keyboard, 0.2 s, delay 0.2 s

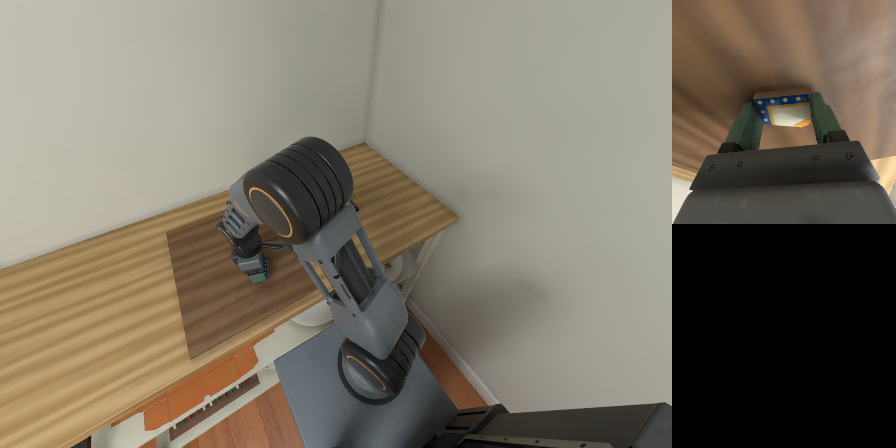R -227 618 354, 0 100 0, 24 0 -97, 61. Base. Camera 646, 0 76 64, 100 0 0

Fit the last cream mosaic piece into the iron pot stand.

> r3 x4
